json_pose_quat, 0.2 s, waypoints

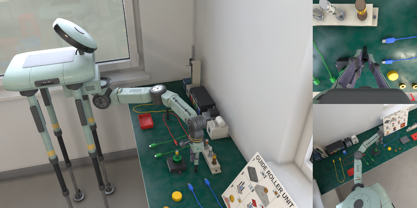R 663 -493 89, 0 0 -100, 0 -100 0, 15. Base. Camera 322 -1508 1175, 12 82 -56, 98 -19 -6
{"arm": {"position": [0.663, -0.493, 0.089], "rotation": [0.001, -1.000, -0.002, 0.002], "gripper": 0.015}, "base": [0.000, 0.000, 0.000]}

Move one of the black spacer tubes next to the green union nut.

{"arm": {"position": [0.662, -0.494, 0.113], "rotation": [0.000, -1.000, -0.002, 0.002], "gripper": 0.009}}
